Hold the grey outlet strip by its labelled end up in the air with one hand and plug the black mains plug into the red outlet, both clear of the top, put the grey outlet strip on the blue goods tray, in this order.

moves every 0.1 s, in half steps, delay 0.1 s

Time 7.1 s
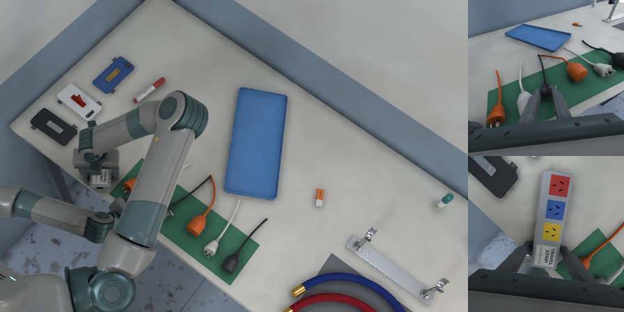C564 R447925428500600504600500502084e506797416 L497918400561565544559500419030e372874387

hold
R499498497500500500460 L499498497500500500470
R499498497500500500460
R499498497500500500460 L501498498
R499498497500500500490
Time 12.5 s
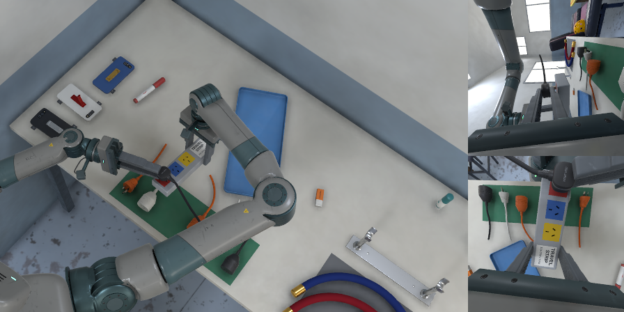C564 R521890435499599485425509565062e563815371 L494874412594492467504599488021e360878386

R498494495494500504500
R497492497494500506500 L499506497
R497492497493500508500 L497504497
R497492497494500506500e494500511
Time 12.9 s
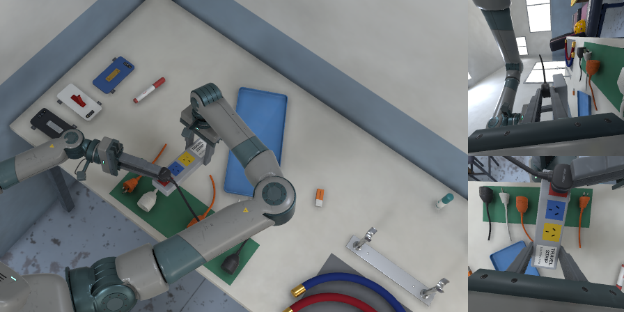C564 R521890435497599484425509565062e563815371 L494875412594491467505599487021e360879386

R498494495497500503500
R498496495
hold
hold
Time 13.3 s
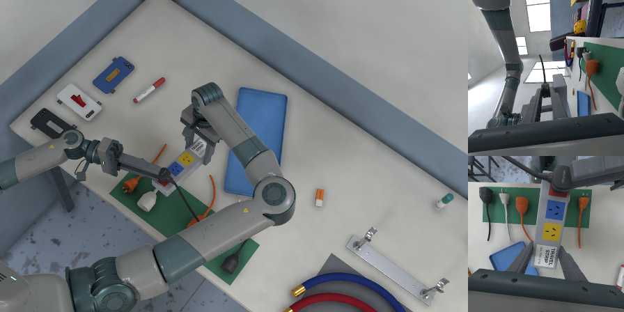C564 R521890435497599483425509565062e563815371 L494875412594491467505599488021e360879386

L499500497499500502510
L499500497499500502505
L496500499
L484498503
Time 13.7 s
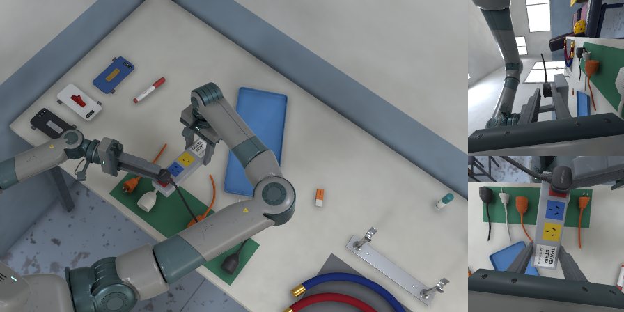C564 R521890435497599483425509565062e563815371 L494875412594492467504599487025e360879386

L468498508
L455500514
L453500514
L465500509
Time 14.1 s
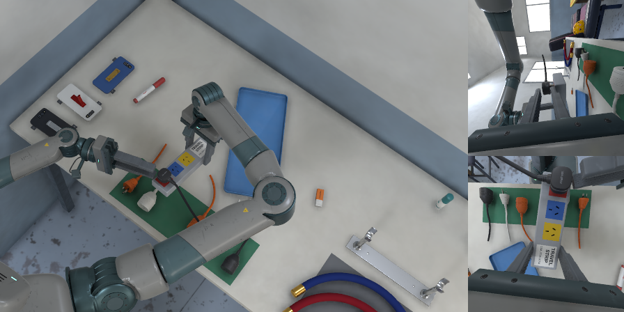C564 R521890435497598483425509565062e563815371 L489876414594492467504599487026e357879386

hold
hold
hold
hold
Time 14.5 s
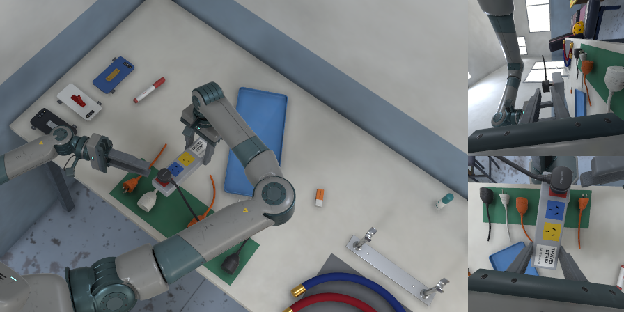C564 R521890435496598482425509565062e563815371 L486876415594492467503599487026e354879386

hold
L497496497501500498540
L497496497501500498540
L499498497500500500540
L499498497500500500526
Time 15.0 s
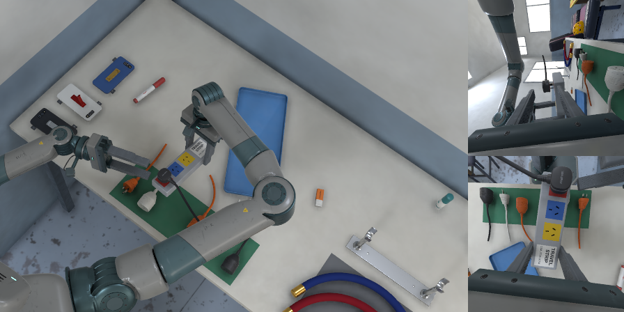C564 R521890435496598482425509565062e563815371 L486876415594492467504599487080e354879386

hold
hold
L500508494500494500500
L503528486496486499500
